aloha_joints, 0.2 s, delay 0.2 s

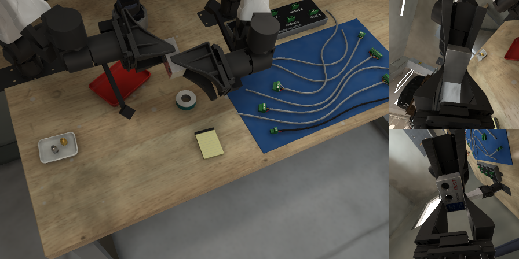R joints 28 -13 148 -42 29 -70, 326 -14 1011, 3 100 -2, -38 -1 -93, 40. L joints 23 18 130 -60 22 114, 345 -7 1003, -1 -100 2, -37 -1 -93, 40. Camera 777 -190 1540, -44 25 -86, 42 91 4
[0.397, 0.310, 2.270, -1.050, 0.386, 1.988, 0.53, 0.486, -0.235, 2.576, -0.727, 0.514, -1.222, 0.53]

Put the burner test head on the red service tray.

[0.397, 0.310, 2.273, -1.050, 0.388, 1.988, 0.88, 0.486, -0.235, 2.576, -0.727, 0.514, -1.222, 0.40]
